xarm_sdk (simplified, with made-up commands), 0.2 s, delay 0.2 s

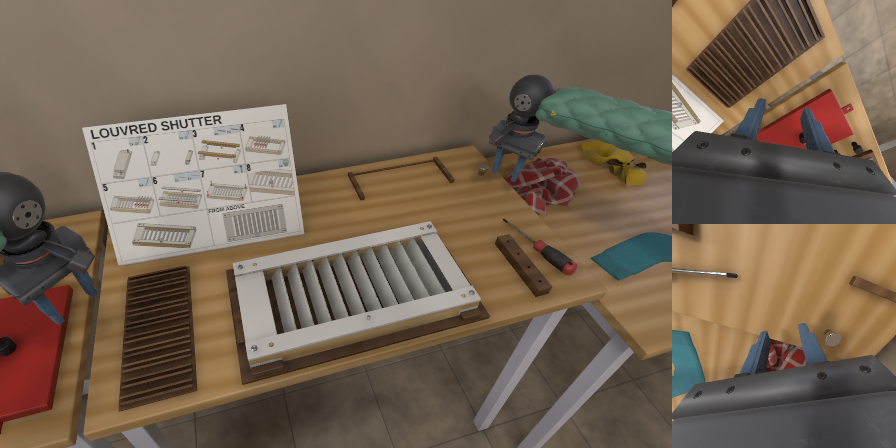R 840 -471 79, 0 -2 -100, 86 52 -1, 41. L 649 481 161, 0 0 -100, -66 75 0, 50. Base. Camera 139 193 736, 68 -21 -70, -29 -96 1
right.set_servo_cartesian([839.9, -470.7, 78.8, -179.4, 0.7, 121.1])
right.set_gripper_position(313)
left.set_servo_cartesian([648.8, 481.0, 160.6, 179.8, 0.1, -138.4])
left.set_gripper_position(386)
base.move(0.0, 0.0, 0.0)

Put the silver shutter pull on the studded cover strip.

right.set_servo_cartesian([903.3, -474.5, 81.3, -179.5, 0.1, 155.6])
left.set_servo_cartesian([648.8, 481.4, 161.0, 179.9, 0.1, -138.4])
